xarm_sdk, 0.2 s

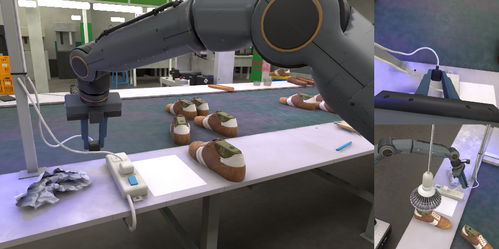R 864 361 75, 48 0 -88, -2 -100 -1, 31. Camera 105 454 360, 85 -44 -30, -45 -89 3
arm.set_servo_cartesian([863.9, 361.4, 75.0, -179.6, -28.6, -1.4])
arm.set_gripper_position(205)

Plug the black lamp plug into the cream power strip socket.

arm.set_servo_cartesian([847.0, 324.8, 73.9, -179.6, -28.6, -0.8])
arm.set_gripper_position(0)
